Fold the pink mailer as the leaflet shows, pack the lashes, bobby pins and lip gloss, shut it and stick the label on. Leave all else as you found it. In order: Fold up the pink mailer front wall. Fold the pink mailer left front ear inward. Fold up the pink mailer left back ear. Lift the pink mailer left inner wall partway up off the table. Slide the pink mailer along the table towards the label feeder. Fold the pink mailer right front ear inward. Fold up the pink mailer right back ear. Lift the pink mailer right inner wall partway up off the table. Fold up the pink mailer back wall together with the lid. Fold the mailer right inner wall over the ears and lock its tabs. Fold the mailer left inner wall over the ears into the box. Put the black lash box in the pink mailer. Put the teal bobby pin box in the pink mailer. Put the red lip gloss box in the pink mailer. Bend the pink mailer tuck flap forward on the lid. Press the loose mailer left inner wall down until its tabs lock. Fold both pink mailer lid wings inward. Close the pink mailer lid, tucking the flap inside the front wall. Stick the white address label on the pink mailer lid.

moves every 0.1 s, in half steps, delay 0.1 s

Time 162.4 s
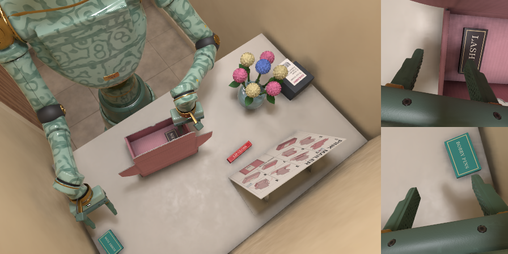C569 R426764267531583454417500445086e376735356 L502761351507598483403503474058e516729425

R514508456499496499514 L589500522507534495500
R515512457 L571500511508538497500
R514518461500500500509 L551500504508538497500
R509528467 L537498496508538497500e505492488
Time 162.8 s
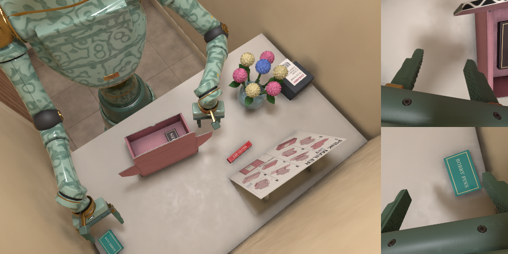C569 R429767257532583454418500443110e378727346 L520761354505599488400506503058e525723431

R506534473 L529498492507538498500
R504536481 L525498491507538498500
R501534487 L528498490507538498500
R498530493 L529500489507538498500
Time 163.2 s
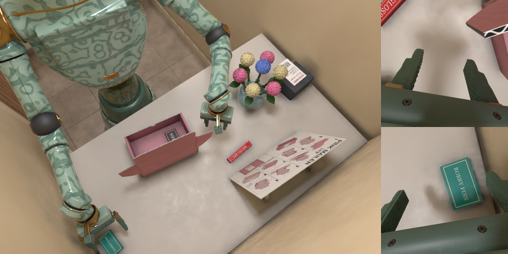C569 R430775252532583454418500443110e379723341 L526761353504600492405506530058e526721428

R498524493 L531500485506538500500
R500514497 L536500479506538500500
R500506500 L546498469506538500497
L558498453506538500500
